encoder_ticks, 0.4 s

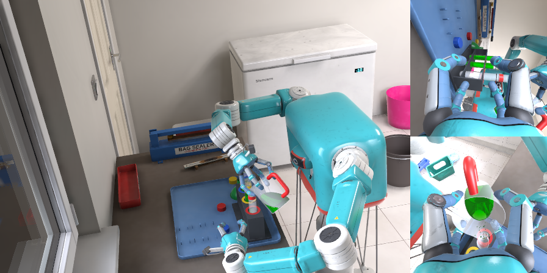R joints 101 12 -62 74 127 -66 95, 323 203 233, -47 60 -65, 78 -5 -62, 73, tips 0 -42 123, 43 0 123, 0 44 123, -45 0 123. L joints 54 75 -66 89 -8 68 -62, 447 247 103, -11 -98 -17, 69 -20 70, 59, tips 0 36 124, 37 0 123, 0 -37 123, -37 0 123. Torso joints 328. Base. Camera 594 1506 1134, -7 -88 -47, -98 14 -11
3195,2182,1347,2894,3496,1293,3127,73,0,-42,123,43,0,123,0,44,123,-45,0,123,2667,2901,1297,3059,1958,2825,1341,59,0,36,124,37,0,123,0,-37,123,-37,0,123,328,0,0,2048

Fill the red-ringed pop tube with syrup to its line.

3194,2182,1348,2895,3496,1294,3127,58,0,-21,118,13,0,115,0,14,115,-15,0,115,2667,2901,1297,3060,1958,2825,1341,59,0,36,123,37,0,123,0,-37,123,-37,0,123,328,0,0,2048
